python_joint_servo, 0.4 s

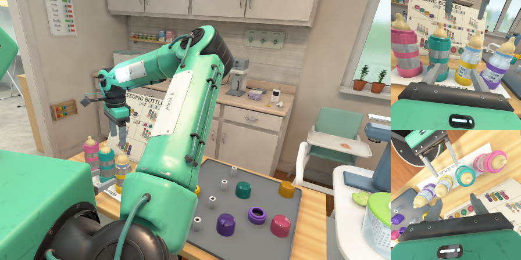R joints 126 7 -121 88 -50 70 105, 573 28 199, 0 1 -100, 66 75 0, 70. L joints 37 42 -76 135 147 62 77, 502 56 71, 91 -40 -10, -41 -91 0, 76. Torso joints 617. Base. Camera -109 -344 585, 90 13 -42, 17 -98 6
right.servo_j([2.206, 0.124, -2.119, 1.535, -0.876, 1.222, 1.824])
right.gripper.move(0.070)
left.servo_j([0.652, 0.737, -1.333, 2.362, 2.570, 1.086, 1.340])
left.gripper.move(0.076)
torso.move(0.617)
base.move(0.000, 0.000, 0.000)

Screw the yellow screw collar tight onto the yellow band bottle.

right.servo_j([2.149, 0.310, -2.085, 1.665, -1.020, 1.253, 1.298])
left.servo_j([0.689, 0.581, -1.349, 2.261, 2.587, 1.129, 1.298])
